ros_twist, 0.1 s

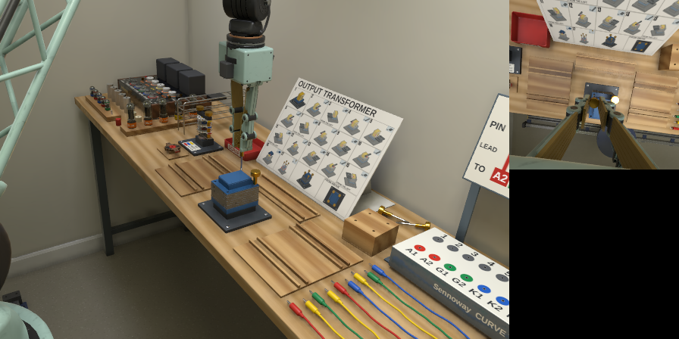R 691 377 189, 0 0 -100, 0 -100 0, 23. Camera 104 -513 639, 52 73 -45, 83 -56 5

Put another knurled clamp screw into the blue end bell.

twist: {linear: {x: 0.005, y: 0.000, z: -0.021}, angular: {x: 0.00, y: 0.00, z: 0.00}}
gripper: {position: 0.018}
